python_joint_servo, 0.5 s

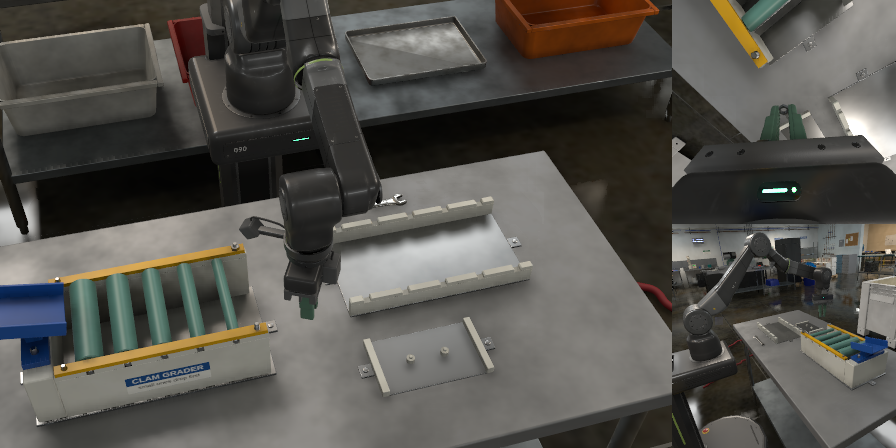R joints 0 56 53 0 71 -62, 714 -67 154, 0 0 -100, -88 47 0, 12. Torso joints 526. Base. Camera 1532 -278 1167, -68 21 -70, 28 96 2
arm.servo_j([0.004, 0.971, 0.923, 0.004, 1.247, -1.086])
arm.gripper.move(0.012)
torso.move(0.526)
base.move(0.000, 0.000, 0.000)

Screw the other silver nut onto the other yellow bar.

arm.servo_j([0.094, 0.960, 0.904, -0.005, 1.279, -2.032])
arm.gripper.move(0.000)
